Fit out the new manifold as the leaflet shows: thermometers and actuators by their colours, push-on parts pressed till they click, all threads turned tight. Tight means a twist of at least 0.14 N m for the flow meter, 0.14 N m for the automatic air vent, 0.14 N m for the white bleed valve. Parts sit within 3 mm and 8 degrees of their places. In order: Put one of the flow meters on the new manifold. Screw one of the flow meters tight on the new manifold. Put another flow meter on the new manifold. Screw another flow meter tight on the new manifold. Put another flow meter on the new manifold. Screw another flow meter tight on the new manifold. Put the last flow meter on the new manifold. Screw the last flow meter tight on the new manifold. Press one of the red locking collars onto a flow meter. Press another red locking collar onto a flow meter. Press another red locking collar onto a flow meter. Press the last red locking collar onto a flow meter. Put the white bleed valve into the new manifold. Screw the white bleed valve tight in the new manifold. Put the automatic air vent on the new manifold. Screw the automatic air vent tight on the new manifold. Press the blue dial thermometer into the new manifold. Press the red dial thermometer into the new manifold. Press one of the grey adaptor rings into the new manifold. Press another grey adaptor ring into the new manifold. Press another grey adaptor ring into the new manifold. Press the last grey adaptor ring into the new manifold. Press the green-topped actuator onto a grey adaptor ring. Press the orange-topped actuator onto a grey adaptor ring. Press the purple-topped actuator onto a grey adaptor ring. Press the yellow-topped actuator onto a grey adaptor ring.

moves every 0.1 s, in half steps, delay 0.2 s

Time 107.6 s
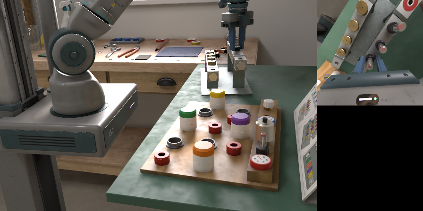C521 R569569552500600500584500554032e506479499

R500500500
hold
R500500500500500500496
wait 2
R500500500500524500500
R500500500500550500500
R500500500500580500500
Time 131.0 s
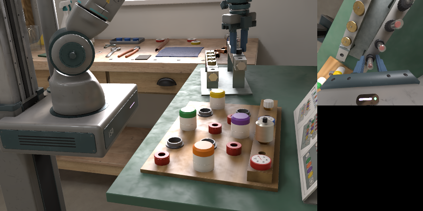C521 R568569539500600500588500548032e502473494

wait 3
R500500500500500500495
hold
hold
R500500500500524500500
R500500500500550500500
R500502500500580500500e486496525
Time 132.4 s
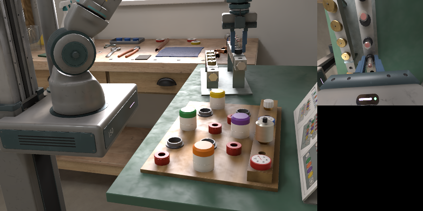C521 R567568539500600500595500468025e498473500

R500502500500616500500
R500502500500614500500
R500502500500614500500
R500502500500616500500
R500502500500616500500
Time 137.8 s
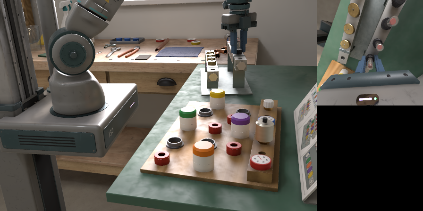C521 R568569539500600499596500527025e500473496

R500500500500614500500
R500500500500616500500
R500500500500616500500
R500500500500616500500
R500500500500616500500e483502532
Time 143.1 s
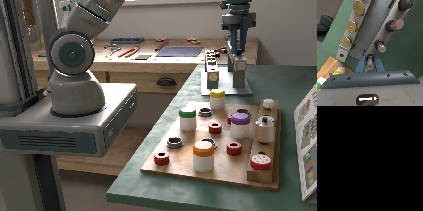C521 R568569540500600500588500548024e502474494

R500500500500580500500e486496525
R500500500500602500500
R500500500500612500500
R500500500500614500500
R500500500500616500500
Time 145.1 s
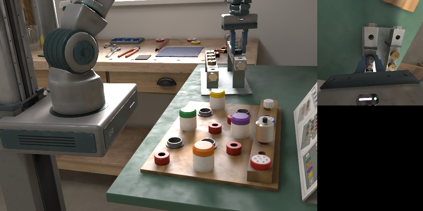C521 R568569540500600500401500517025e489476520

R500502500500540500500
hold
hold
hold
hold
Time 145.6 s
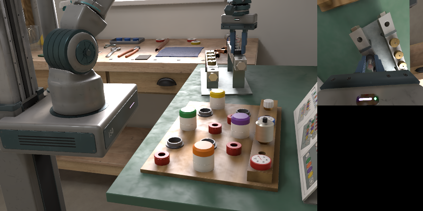C521 R568569540500600500412500547024e487478523

R500502500500500500512
hold
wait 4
R498484495
R496470488500498500500
R488464459500490500500
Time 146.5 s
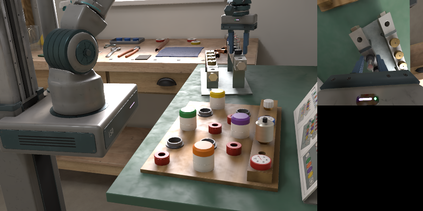C521 R568569540500600500412500547036e487477523

R482468426500482500500
R476484398500476500500
R471504385500474500508
R470524380498472499500
R471532383498472499500
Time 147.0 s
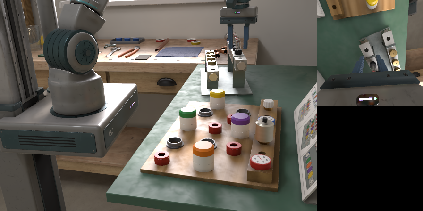C521 R563563523500600500406500535039e483468512

R471538383499472502500
R471542385499472502500
R472546386500472500500
R472550387500472500500
R474552388500474500500
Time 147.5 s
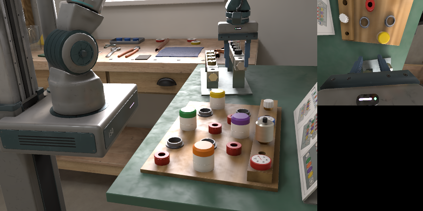C521 R556572492500600500401500510044e484463498

R474554393500474500500
R475554402498476499500
R478552414498478499500
R486542438500484500500
R491530462500492500500
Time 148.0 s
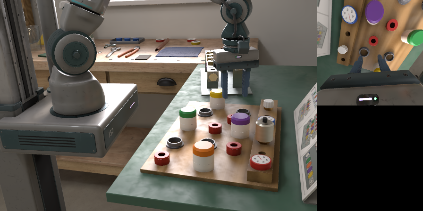C521 R549586465500600500401500487044e492465486

R497514486
hold
hold
hold
hold
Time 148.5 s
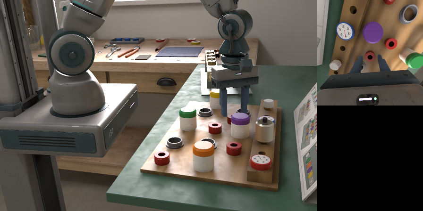C521 R548591458500600500402500482044e495466483

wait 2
R500510500
R499522502
R499528502
R500524500
R500514500
R500506500
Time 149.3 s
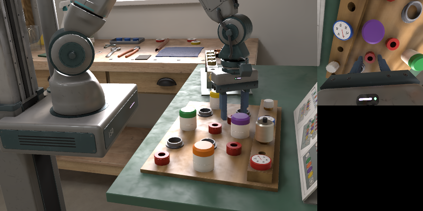C521 R548595459500600500402500482044e498468483

hold
hold
R500500500500500500460
R500500500500500500460
R500500500500500500467
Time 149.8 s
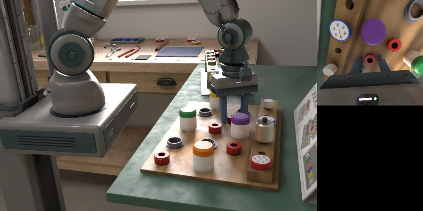C521 R548597459500600500402500482033e499469483

hold
R500492500
R501476503500498500500
R502454516500496500500
R507430537500494500500
R512416561500492500500
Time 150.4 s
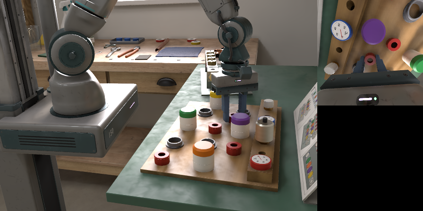C521 R548594459500600500402500481032e495466484

R517416582499488502500
R519424598499486502500
R522432608500486500500e463488535
R522440612500484500500
R523446615500484500500
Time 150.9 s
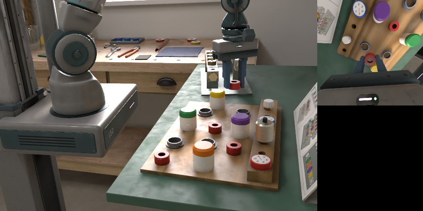C521 R552573479500600499404500472032e482460491

R524452617500484500500
R525456620502482501500
R525460620502482501500
R525464620500482500500
R525468622500482500500
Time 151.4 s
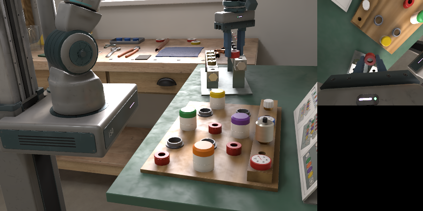C521 R558560509500600499410500457032e480462500

R524470624500482500500
R526474624502484501500
R526476624503482499500
R526482624503482499500e530552559
R526488624500482500500
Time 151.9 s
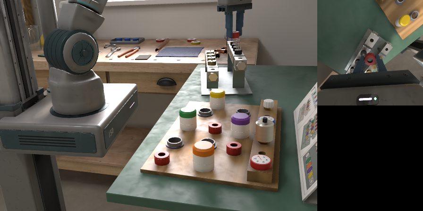C521 R564552541500600499417499444032e486470512

R525498622500482500500
R524508613501484498500
R519518587503488499500
R512526552
R506522522502496501500
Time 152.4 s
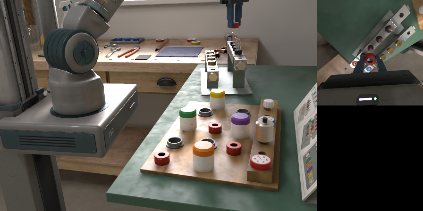C521 R570551572500600499427499432032e496489527

hold
R500500500
hold
hold
hold
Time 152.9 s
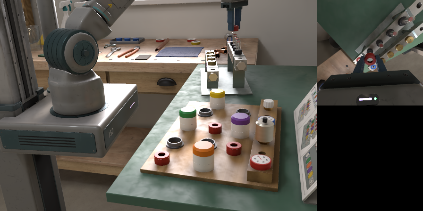C521 R571555577500600500429500430032e498492528

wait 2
R500510500
R502522501
R502534501
R500538500
R498540499
R498540499
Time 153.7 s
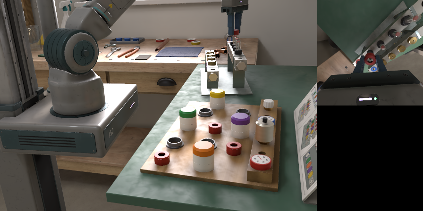C521 R571561577500600500429499430032e498493529

R500538500
R500530500
R500524500
R500522500
R500528500
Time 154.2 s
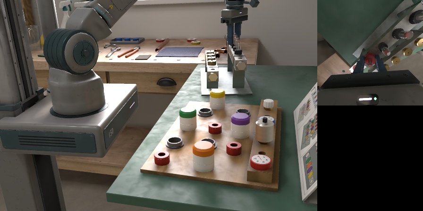C521 R571569577500600500429500430032e498494530

R500534500
R500534500
R501534498499500502500
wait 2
R501526498
R500516500
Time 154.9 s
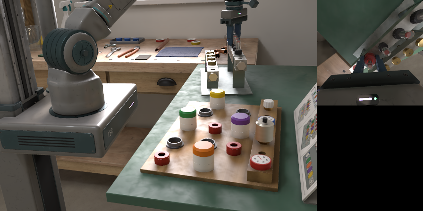C521 R571569577501600500429501430032e498494530

R500506500
R500498500
R501496498
hold
hold
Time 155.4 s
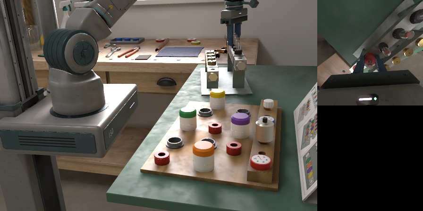C521 R571569577501600500429500430032e498494530

hold
hold
R501496498500500500513
hold
hold
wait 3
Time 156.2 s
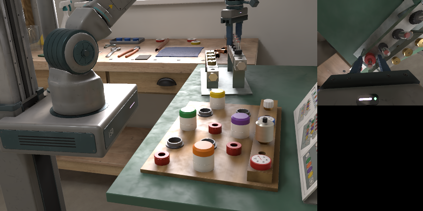C521 R571568577501600500429500430045e498494530

R498482499
R498462495
R495430481
R488412459500498500500
R477412428500496500500
R469430399499494502500
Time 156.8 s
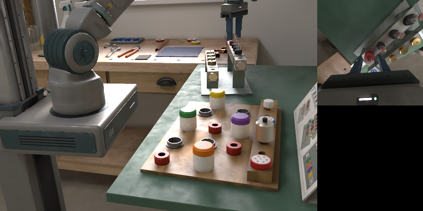C521 R571558574501600500429500430045e496487526

R464458380499492502500
R463482371498492499500
R461502370498492499500
R460514372500492500500e454448438
R462524373499492502500e460458443
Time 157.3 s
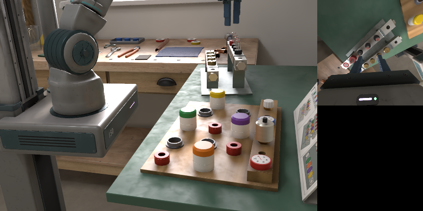C521 R562546546501600500433500426045e483467509

R462530373499492502500
R464536374498492499500
R464540374498492499500
R465544378499492502500
R464546380499492502500
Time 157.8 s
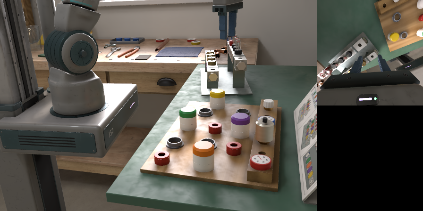C521 R553554513501600500439500421045e474457494

R466550381500492500500
R464552380498492499500
R466556381498494499500
R467560383500494500500
R468564386500492500500
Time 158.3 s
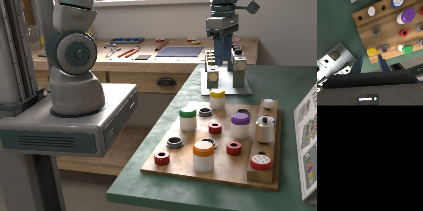C521 R544566482500600500445500417045e473455484

R467566388500492500500
R469566395497494501500
R472564407497494501500
R482554437
R491538464e533516487
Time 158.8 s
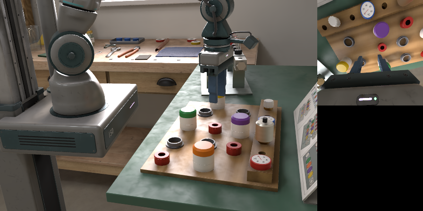C521 R535583453500600499450500414045e483459475

R497520486e518508498
Re506502500
hold
R500498500
hold
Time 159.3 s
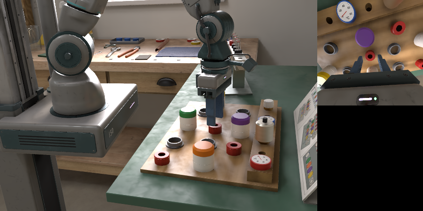C521 R533590446500600499451499413045e488461473

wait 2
R500514500
R499526502
R498532499
R498528499501500498500
R500518500
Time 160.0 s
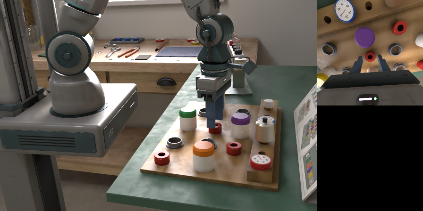C521 R533594447500600499451499413045e491463473

hold
R500500500
hold
R498500499500500500460
R500500500500500500460
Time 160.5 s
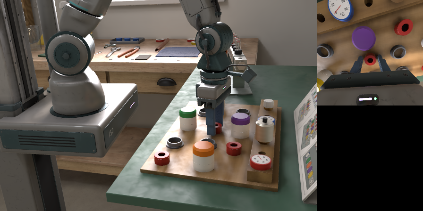C521 R533597446501600499451500413045e492464472

R500500500500500500467
hold
R499498502
R503490510
R507478525500502500500
R517464550500504500500
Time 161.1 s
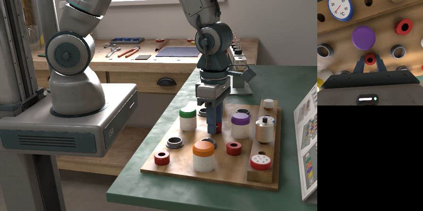C521 R533596447501600499451500413032e492463472

R523452576500506500500
R531442596499508502500
R533440606499510502500
R534442608502510501500
R534444608502510501500
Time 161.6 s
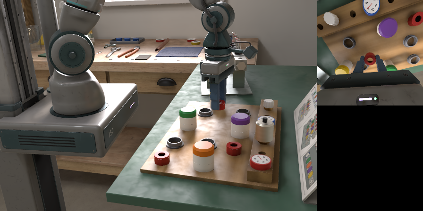C521 R540583467500600499446499416032e483459483

R534444608502510501500
R535446611500510500500e481500542
R535446613501510498500
R535448613500510500500
R535450611500510500500
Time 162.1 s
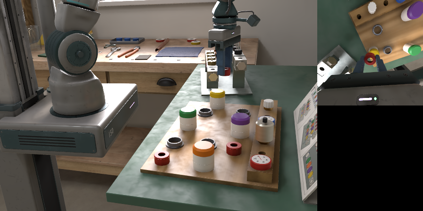C521 R549569496500600499438500421032e477458493

R535454613502510501500
R536454615503510499500
R536456615500512500500
R537460614500512500500
R538464616500510500500
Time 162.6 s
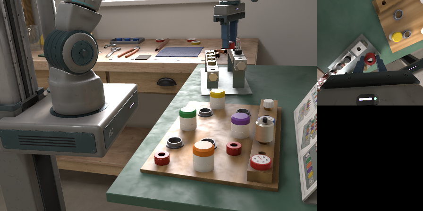C521 R558556525500600499431499428032e479463504

R537468618503510499500
R538474616501510498500e535554563
R535492611500510500500
R532510599500508500500
R522524565503506499500
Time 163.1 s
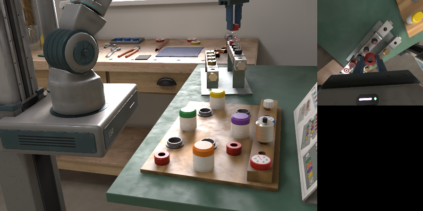C521 R567549556500600499424499434032e488476520

R510526528
R502518505
hold
hold
hold
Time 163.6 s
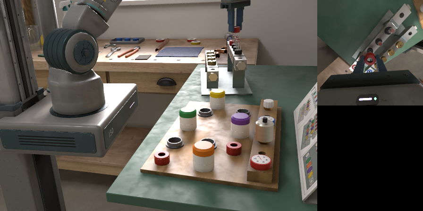C521 R570554565501600500423500436032e492483524

hold
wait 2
R500510500
R501522498
R501534498
R501538498
